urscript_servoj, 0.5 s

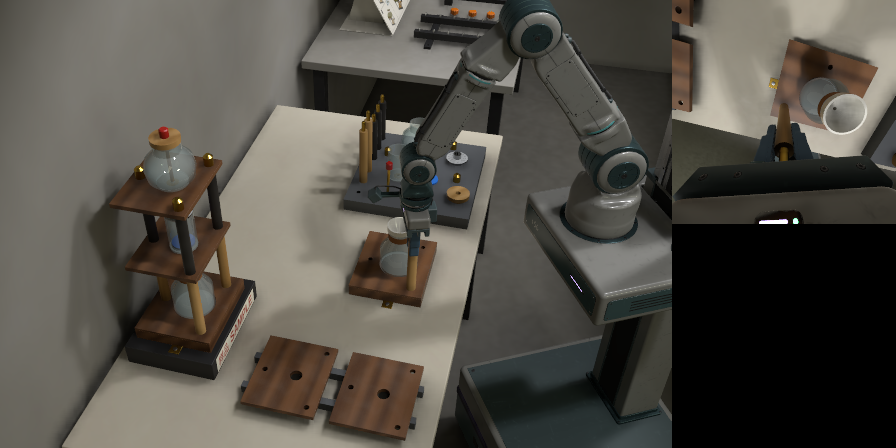R joints 8 29 -3 125 4 26 -4, 460 -72 122, 0 0 -100, -17 -98 0, 20. Torso joints 532. Base. Camera 944 1205 1325, -18 -75 -64, -97 25 -2
servoj([0.1373, 0.5050, -0.0517, 2.1798, 0.0657, 0.4539, -0.0679])
rq_move(208)
set_torso([0.532])
set_base([0.000, 0.000, 0.0000])

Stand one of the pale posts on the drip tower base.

rq_move(171)
set_base([0.000, 0.000, -0.0002])
